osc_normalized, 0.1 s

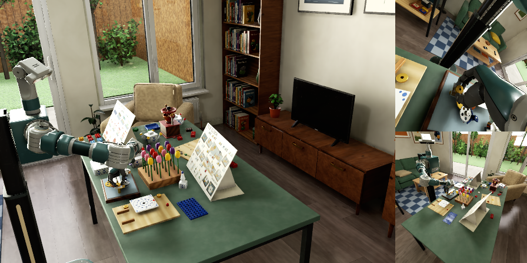R 380 -67 839, 0 0 -100, -97 23 0, 15, tips 13 32 124, 24 63 125, 6 61 124, -10 40 61, -21 39 55. Base. Camera 90 -1713 1787, 39 84 -38, 90 -43 -4

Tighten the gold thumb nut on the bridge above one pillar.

[0.005, 0.000, 0.005, -0.014, 0.000, -0.277, 1.00, -0.001, -0.020, 0.009, 0.000, 0.000, 0.000, 0.000, 0.007, 0.005, 0.000, 0.000, 0.000, 0.000, 0.000, 0.000, 0.000, 0.000, 0.000]
